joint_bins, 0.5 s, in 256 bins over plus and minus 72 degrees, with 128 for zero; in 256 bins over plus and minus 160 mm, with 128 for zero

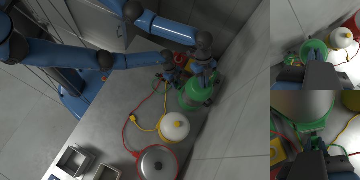R joints -29 45 34 -28 -65 69, 682 15 44, 43 -25 -87, -51 -86 0, 25. L joints -15 64 37 19 -77 -39, 784 -46 279, 31 -41 -86, -80 -59 -1, 9. Torso joints 722. Base. Camera 609 -449 1174, -12 31 -94, 96 28 -4

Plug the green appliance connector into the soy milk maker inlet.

129 129 126 128 129 128 27 128 127 131 128 127 128 34 128 128 128 128
